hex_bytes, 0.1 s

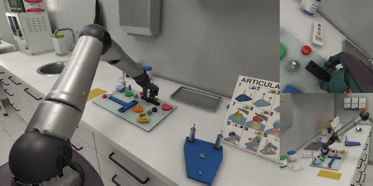R 53 524 890, 0 100 1, 63 -1 77, 23, tips 16 29 123, 23 67 125, 6 66 124, -10 40 61, -21 40 55. Base. Camera 549, 0 48 88, 100 1 0

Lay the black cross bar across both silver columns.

7FD8007E1800800800EC08008008008008008008008008008008007F48008087EE800800800
